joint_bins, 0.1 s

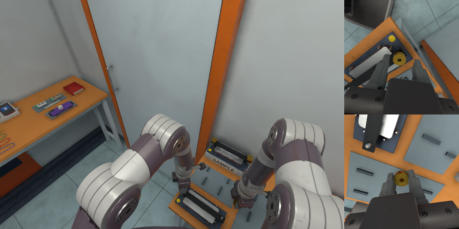R joints 18 21 56 102 -9 1 -99, 309 -270 100, 0 0 -100, 100 0 0, 27. L joints -35 41 30 92 -1 16 135, 369 -25 106, 0 1 -100, 98 17 0, 47. Torso joints 875. Base. Camera 25 2 901, 72 4 -69, 5 -100 0

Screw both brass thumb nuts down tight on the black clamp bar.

123 119 138 127 123 127 123 47 128 128 128 128 128 128 128 126 128 128 128 128
